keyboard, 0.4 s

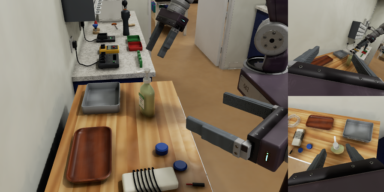R 37 325 866, -47 84 -27, -51 -1 86, 66. L 128 275 405, -68 7 73, 73 -1 68, 110. Camera 1518, -1 51 86, 100 1 0

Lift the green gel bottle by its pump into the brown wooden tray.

R> a7 f9 s8 i2 e3 l5 L> a1
